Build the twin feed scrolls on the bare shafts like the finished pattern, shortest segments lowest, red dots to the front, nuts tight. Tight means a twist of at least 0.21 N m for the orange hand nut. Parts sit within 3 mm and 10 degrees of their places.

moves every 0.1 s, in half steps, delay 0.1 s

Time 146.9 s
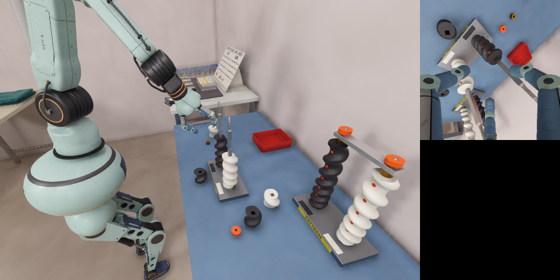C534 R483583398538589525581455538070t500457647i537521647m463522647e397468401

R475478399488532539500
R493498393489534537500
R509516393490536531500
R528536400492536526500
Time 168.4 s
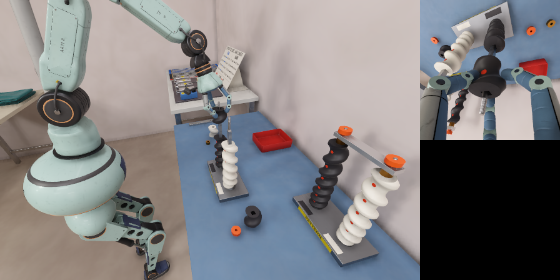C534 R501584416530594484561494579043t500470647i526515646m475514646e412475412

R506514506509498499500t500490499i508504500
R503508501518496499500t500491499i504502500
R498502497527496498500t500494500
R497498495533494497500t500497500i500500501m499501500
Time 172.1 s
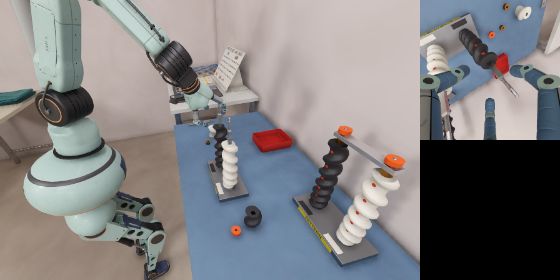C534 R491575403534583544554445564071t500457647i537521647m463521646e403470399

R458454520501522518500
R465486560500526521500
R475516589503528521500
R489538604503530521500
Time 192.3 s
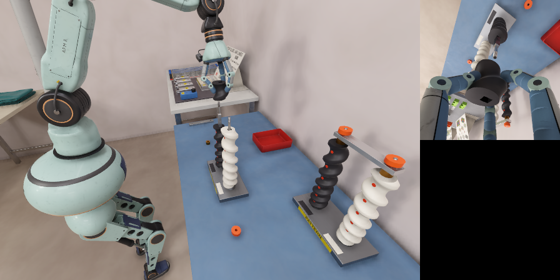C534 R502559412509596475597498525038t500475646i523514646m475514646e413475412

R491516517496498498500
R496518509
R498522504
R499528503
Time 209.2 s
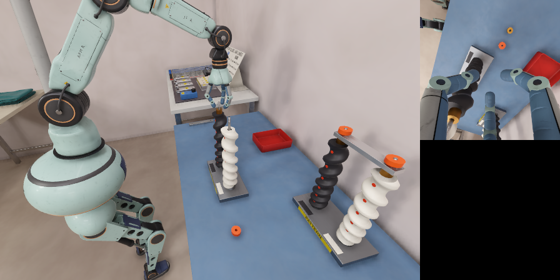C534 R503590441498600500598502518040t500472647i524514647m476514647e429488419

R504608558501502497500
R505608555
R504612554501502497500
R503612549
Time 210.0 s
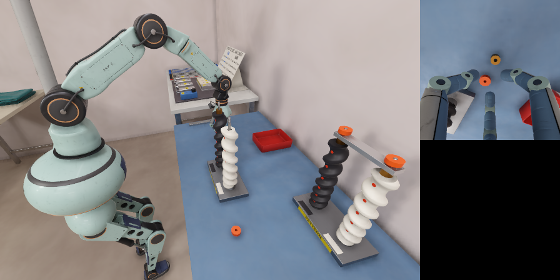C534 R504638462499600499599501515040t500472647i524514647m476514647e445516435

R502562515
R501532506
hold
R500500500
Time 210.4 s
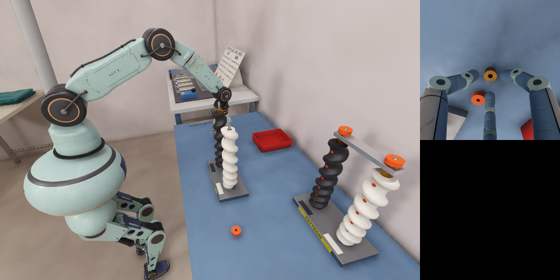C534 R505646464499600500599501515040t500472647i524514647m476514647e448522437

hold
hold
R500506500
R500516500
R500524500
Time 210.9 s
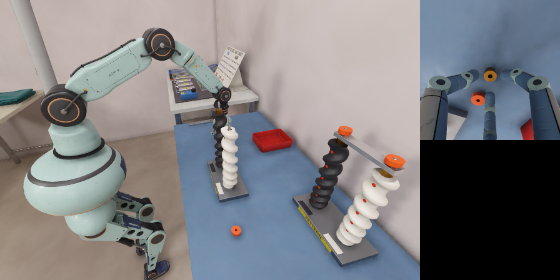C534 R504647464499600500599501515040t500472647i524514647m476514647e448523438

R500526500t500506500i496498500m504497500
R500522500
R500516500t500506500i496498500m504497500
Rt500506500i496498500m505498500
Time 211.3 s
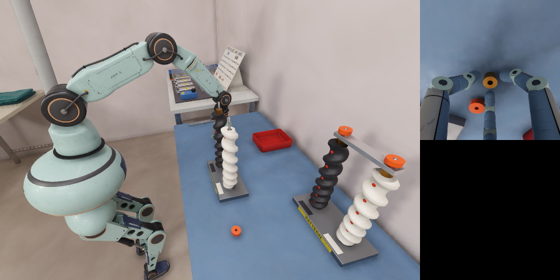C534 R505652464499600500599501515032t500477647i521512647m479512647e449527438

Rt500506500i496498500m505498500
R500500500t500506500i496498500m505498500
Rt500506500i496497500m505497500
Rt500501499i496497500m500499500
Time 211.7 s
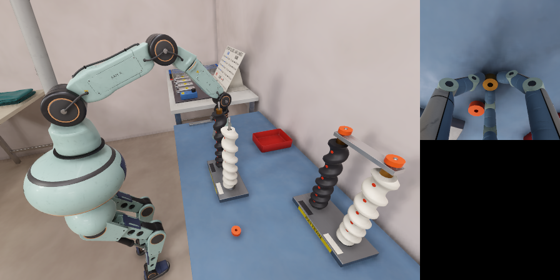C534 R504653464500600500599501515022t500483647i517510647m483510647e449527438

Rt500503499i498499499m502498499
R500502500t500506497i494497497m507496497
Rt500509496i493496495m510495495
hold
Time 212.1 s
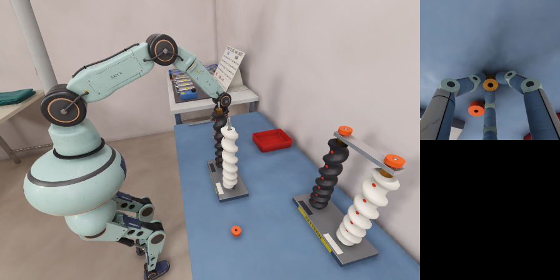C534 R504653464500600500599500515019t500484647i516509646m484510647e449527438

Rt500507497m508495496
R502498499i493495497
R502488499m507494496
R502474499
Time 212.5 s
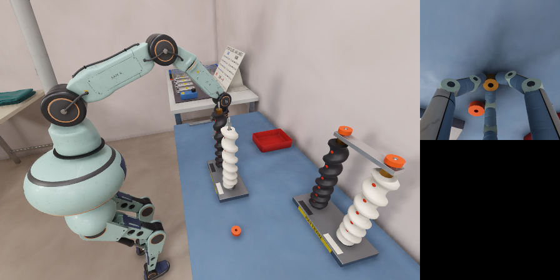C534 R505652464500600500599500515019t500485647i516509646m485510647e449526438

R509454495
R517436490
R528422481
R537410472
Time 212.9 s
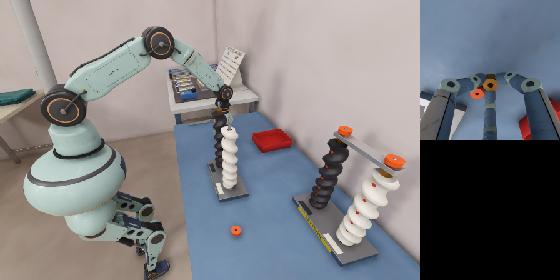C534 R508639462500600500599500515019t500485647i516509646m484509647e447519435

R540402461500498500500
R539398456
R533398450498498501500
R530400448t500508496i491495496m509494495
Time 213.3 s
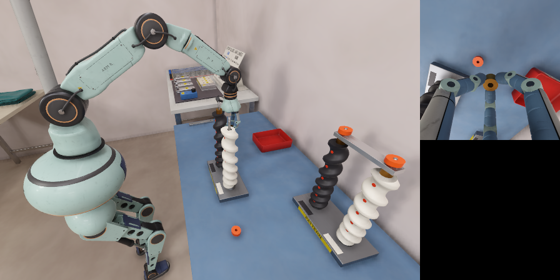C534 R516617452500600500599500516019t500485647i516509646m484509647e445509428

R525402444501498502500t500509496m511493495
R520402440501498502500t500510495i490494495m511493494
R515402435498498501500t500508496i492495496m509493495
R514404434498498501500t500509496i491494495m510493494
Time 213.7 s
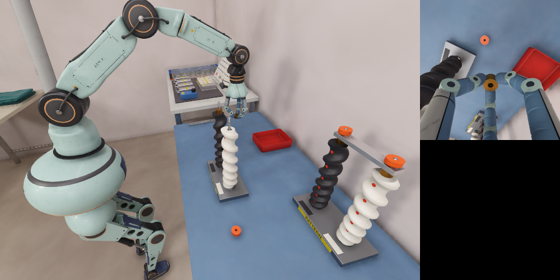C534 R521596439499600500598500518019t500485647i515509646m485510646e442501420

R510406429498498501500i490494495m511492494
R506412427498498501500
R502414420498498501500
R497418416
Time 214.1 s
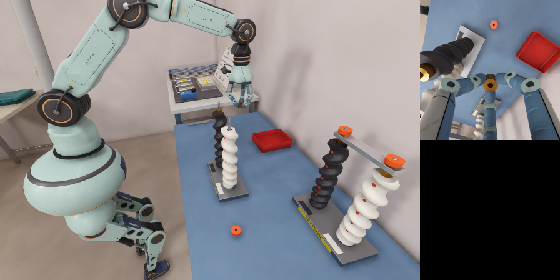C534 R522576423499600500598501519018t500485647i515509646m484509646e438494412

R492424412501498502500
R486436409
R477450402498498501500t500508496i492494496m509494495
R469466400t500507497i493495497m508494496
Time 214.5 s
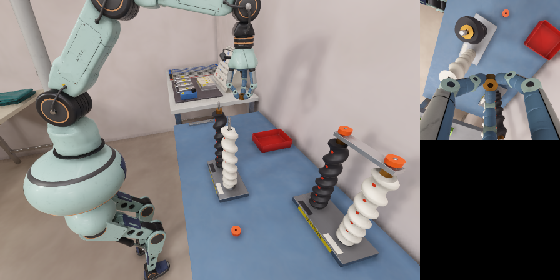C534 R519561403499600500598501521019t500485647i515509646m484509646e432488403

R464488403
R463506408t500508496i492495496m510494495
R469518430t500507497i493495497m508494496
R475520454t500508497i492494496m510494496
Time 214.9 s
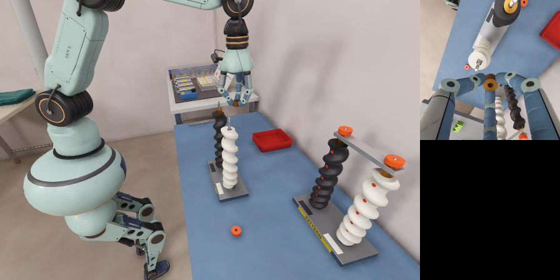C534 R511561383499600500598501521019t500485647i516509646m484509646e427483397

R486512476t500509496i491494495m511493495
Rt500508496i492494496m510494495
R500500500t500507497i493496497m508495496
hold
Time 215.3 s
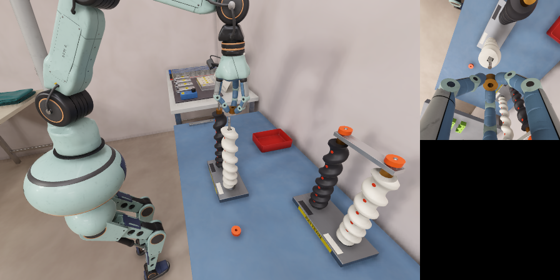C534 R509563380499600500598501521019t500485647i516509646m485510647e426482396

hold
R495504503
R491508508499500503500
R489512509
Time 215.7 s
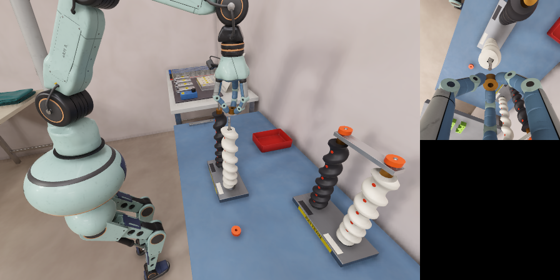C534 R508564381498600499598502521019t500484647i516509646m485510647e425482397

R489514509498500501500
R491512505
R497508502
hold
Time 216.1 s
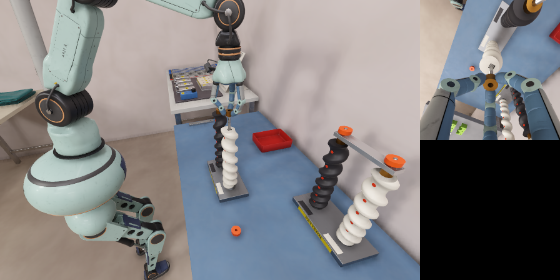C534 R507566382498600499598502521019t500484647i516509646m485510647e424481398

R501502502
hold
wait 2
R500502500i493495497m507494496
R500504500501498502500
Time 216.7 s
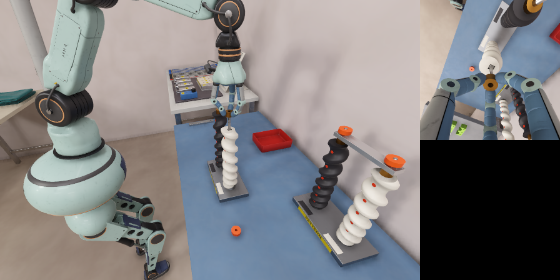C534 R507567383498600499598502521019t500484647i516509646m485510647e425481398

R498506501
R500508500
R500508500
R500508500
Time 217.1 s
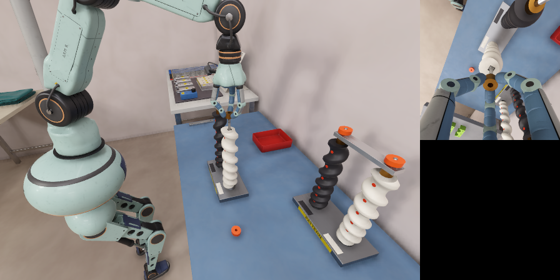C534 R507569383497600499598503522019t500484647i516509646m484509647e425482397

hold
hold
hold
R500508500
R500518500
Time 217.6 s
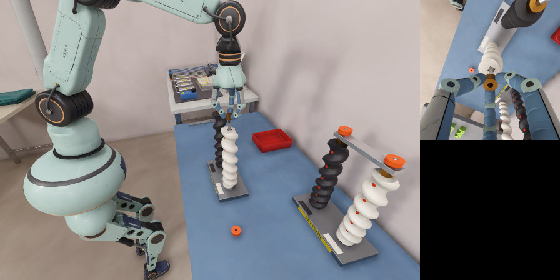C534 R507570383497600499598503522019t500484647i516509646m484509647e426482397

R500524500
R498528501
R500530500
R500528500
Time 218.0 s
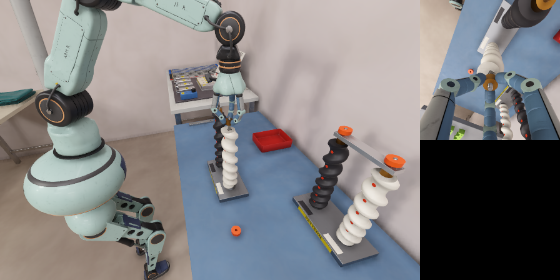C534 R507576383497600499598503522019t500484647i516509646m484509647e427483397

R500522500
R500514500
hold
R500502500
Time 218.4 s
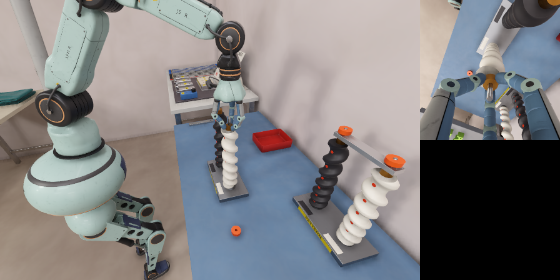C534 R507579383497600499598503522019t500484647i516509646m484509647e428484397

hold
hold
Rt500505498i495496497m506496497
Rt500502499i498499499m502499499
Rt500499500i501501500m499501500
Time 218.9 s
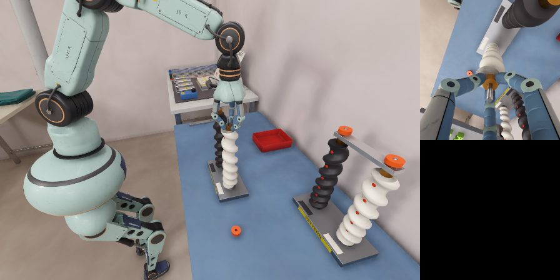C534 R507579383497600499598503522019t500484647i516509646m484509647e428484397

Rt500497500i503502500m497502500
Rt500495500i505503500m496502500
Rt500491499i506503500m494503500
Rt500494499i503502500m497502500
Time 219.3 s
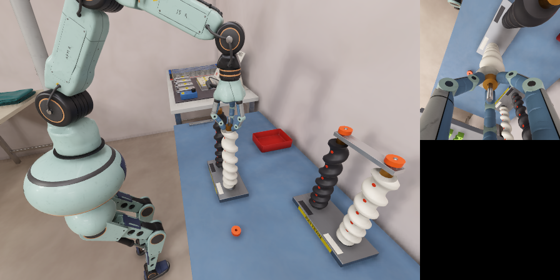C534 R507579383497600499598503522027t500480647i519511646m481511647e428484397

hold
hold
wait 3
R500498500
hold
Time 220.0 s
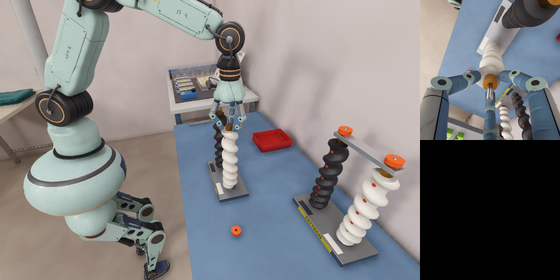C534 R507579383497600499598503522034t500475646i521513646m479513647e428484397

hold
hold
R500486500
R500470500
R499452498
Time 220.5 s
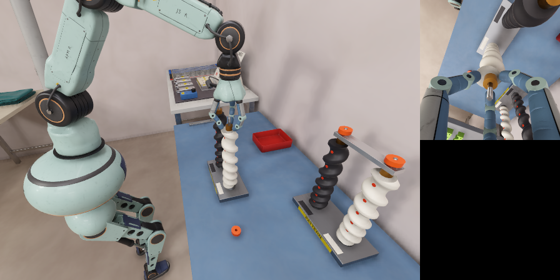C534 R507577383497600499598503522034t500475646i521513646m479513647e427483397

R498438501500498500500t500494500i506503500m494503500
R497424511500492500500t500487500i512506500m489506500
R494416525500486500500i511506500
R489424548500480500500
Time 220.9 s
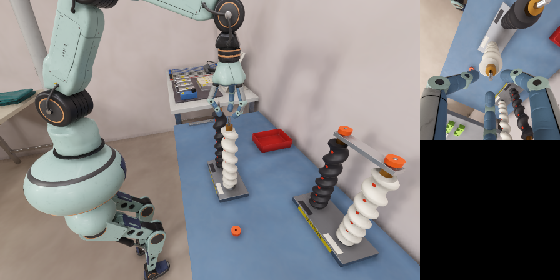C534 R506562384498600499597503526049t500467646i528516647m472516647e422480399

R482438573501476502500
R477464595501474502500
R474490606503474501500
R473512613503472501500
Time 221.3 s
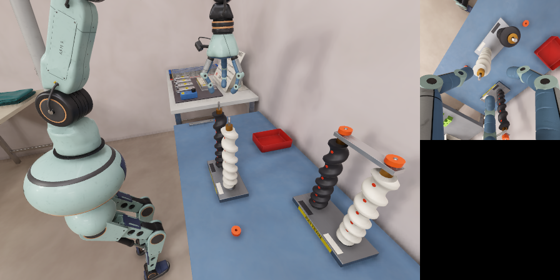C534 R502551401498600499590503543059t500462646i533519647m468519647e416476405

R472526614502472499500
R472536611502472499500
R473542608503472501500
R474548606503472501500
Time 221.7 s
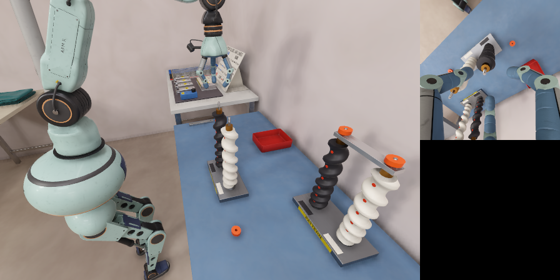C534 R496557426498600499579502561060t500462646i533519647m468519647e413476412

R474552606503472501500
R474554606503472501500
R475556603502472499500
R474560601502472499500
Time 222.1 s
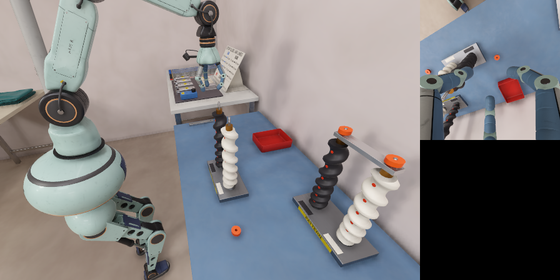C534 R491569449498600499565502576060t500462646i533519647m468519647e415478420

R475562600503472501500
R475564600503472501500
R477566599502472499500
R478568596502472499500
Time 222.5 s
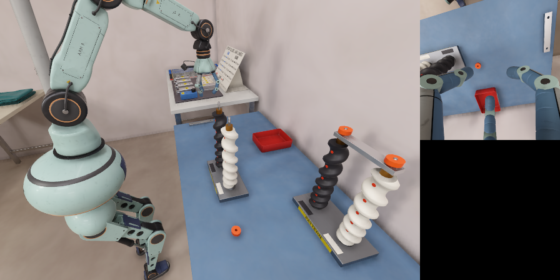C534 R485583471498600499547502588060t500462646i533519647m468519647e419485431

R477570595503472501500
R477572595503472501500
R480574593503472498500
R477578592503472498500
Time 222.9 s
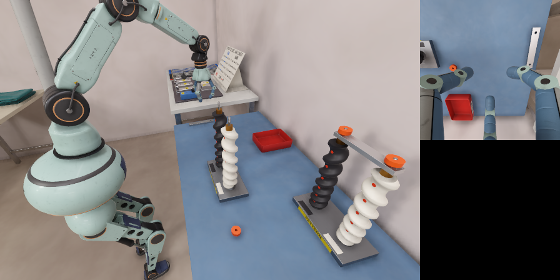C534 R480598492498600499527502596060t500462646i533519647m468519647e423496444

R478578589502472499500
R481580586502472499500
R481584583502474499500
R482590580502472499500
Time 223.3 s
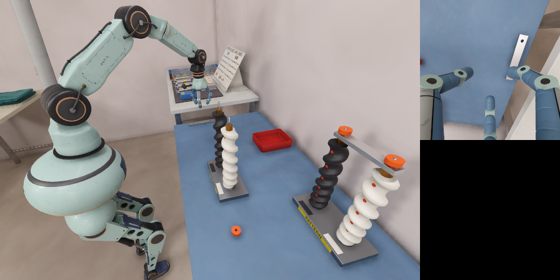C534 R476616512499600499507501600060t500462646i533519647m468519647e426511457

R483592575503472501500
R486594566503474501500
R487594554503476498500
R493578536503480498500
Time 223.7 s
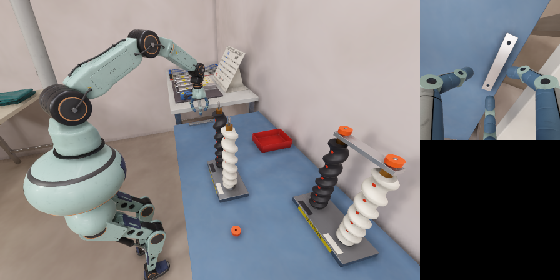C534 R472636527499600499486501599060t500462646i533519647m468519647e426531468

R497558523502484499500
R501530509
R501510502
hold
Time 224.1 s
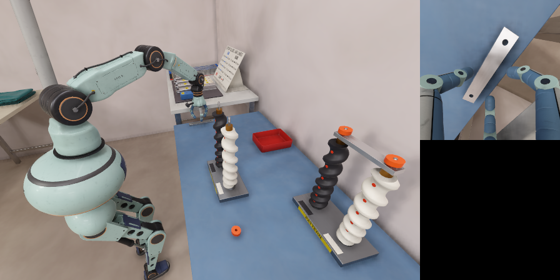C534 R471647531499600500477500597060t500462646i533519647m468519647e426539471

hold
R499506498
R497516499
R497524499
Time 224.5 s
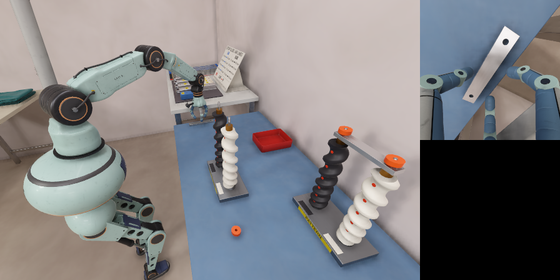C534 R471648531499600500477500597060t500462646i533519647m468519647e427540471

R499526498t500504501i496498500m505497500
R500522500
R500516500t500504500i496498500
Rt500506500i496497500m505497500
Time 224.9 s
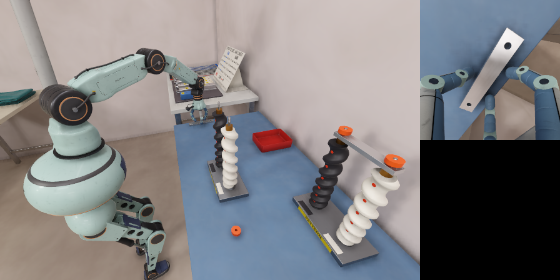C534 R470652531499600500478500597052t500466647i530517647m471517647e427543471

Rt500506500i496497500m505497500
R500500500t500505500i496497500m505497500
Rt500506500i496498500m505497500
Rt500501500i496498500m505497500
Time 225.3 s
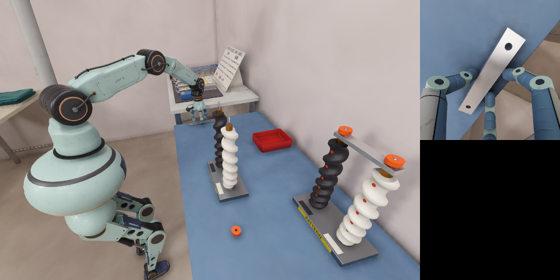C534 R470653531499600500478500597041t500471647i526514647m476514647e427543471

Ri496498500m501500500
Ri496497500
R500502500i496497500
Ri495497500
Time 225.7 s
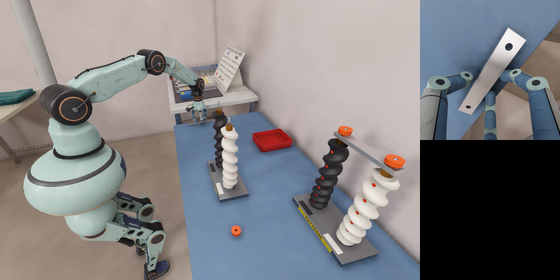C534 R470653531499600500478500597038t500471647i522513647m478514647e427543471

Ri495497500
Ri495496499
Ri495496499
Rt500503499i498497499m502498499
Rt500507498i495495497m506496497
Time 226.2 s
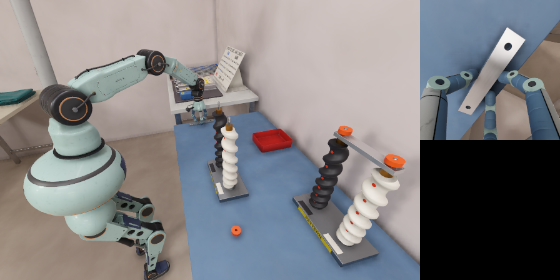C534 R470653531499600500478500597035t500471647i517512647m478513647e427543471

Rt500510496i491493495m510493495
Rt500510497m508495497
R500498500i493493496m505495498
R500488500i496493497m502495499
